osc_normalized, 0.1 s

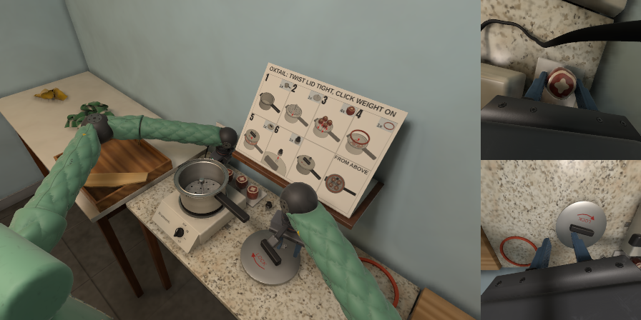R 601 -264 996, 0 0 -100, -18 98 0, 40. L 857 265 816, 0 31 -95, 100 0 0, 53. Camera 173 -434 1716, 58 48 -66, 64 -76 1

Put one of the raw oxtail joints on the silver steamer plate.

[0.001, 0.002, 0.000, 0.000, 0.000, 0.000, 0.27, 0.010, -0.017, 0.039, 0.001, 0.004, -0.027, 0.14]
